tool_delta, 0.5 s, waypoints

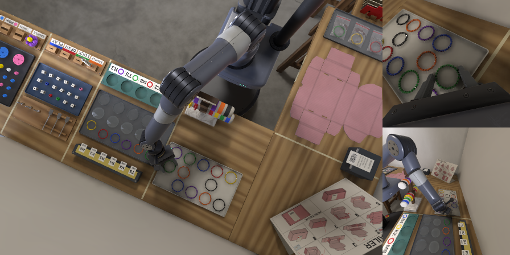R -113 1089 -112, 30 77 -57, -88 0 -47, 61. Base. Camera 1108, -1 100 7, 100 1 0

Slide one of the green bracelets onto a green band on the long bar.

R511497485501500501498 B500500500
